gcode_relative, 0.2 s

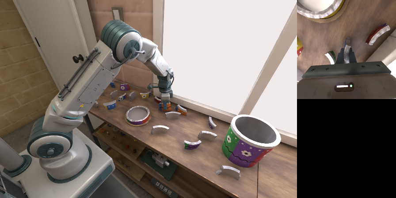R 595 -118 38, 1 -5 -100, 83 56 -2, 13. Camera 35 -432 579, 63 50 -60, 61 -80 -2

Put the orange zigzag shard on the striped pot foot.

G91 G1 X-2.2 Y8.3 Z13.3 A0.0 B0.0 C-4.8 S0.4
